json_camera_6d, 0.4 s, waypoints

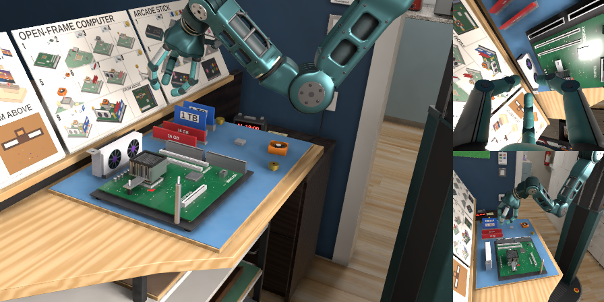R -137 -151 1140, -42 77 48, 11 56 -82, 33, tips 0 -25 153, 21 12 152, -22 13 152. Base. Camera 563, 7 -91 -41
{"arm": {"position": [-0.137, -0.151, 1.140], "rotation": [0.901, 0.291, 0.321, 0.110, 0.563, -0.819], "gripper": 0.033, "thumb": [0.000, -0.025, 0.153], "index": [0.021, 0.012, 0.152], "middle": [-0.022, 0.013, 0.152]}, "base": [0.000, 0.000, 0.000]}

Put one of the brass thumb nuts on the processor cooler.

{"arm": {"position": [-0.117, -0.247, 1.276], "rotation": [0.898, 0.170, 0.407, 0.207, 0.652, -0.730], "gripper": 0.032, "thumb": [0.000, -0.024, 0.152], "index": [0.021, 0.012, 0.152], "middle": [-0.021, 0.012, 0.152]}, "base": [0.000, 0.000, 0.000]}
